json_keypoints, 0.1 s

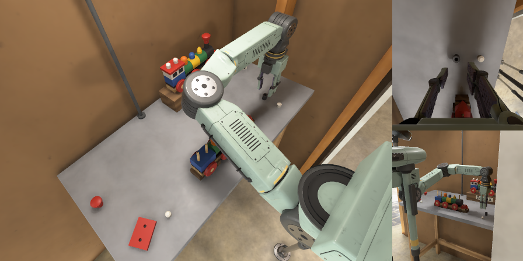R 567 -383 78, -1 1 -100, -100 -1 1, 42. Base. Camera 303 227 667, 46 -38 -81, -72 -69 -9
{"arm": {"points": [567.8, -384.5, 197.9, 597.9, -383.1, 77.7, 535.9, -383.5, 78.2]}, "base": [0.0, 0.0, 0.000]}

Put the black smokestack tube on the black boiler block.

{"arm": {"points": [569.5, -400.2, 186.9, 600.3, -399.9, 66.9, 538.3, -400.3, 67.0]}, "base": [-0.1, 0.2, 0.000]}
